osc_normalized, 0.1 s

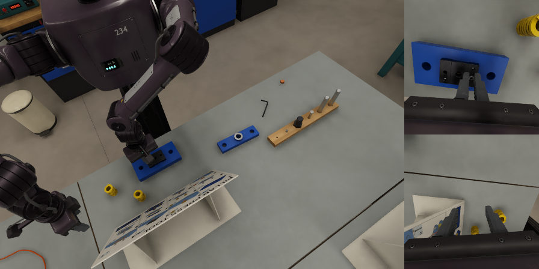R 479 -314 167, 0 0 -100, -95 -30 0, 52. L 317 -74 54, 0 0 -100, 16 -99 0, 9. Base. Camera 792 17 856, -51 16 -85, 42 90 -9

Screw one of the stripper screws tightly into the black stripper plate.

[0.000, 0.000, 0.000, 0.000, 0.000, 0.000, 0.06, -0.003, 0.001, 0.000, 0.003, -0.005, -0.175, 0.57, 0.000, 0.000, 0.000]
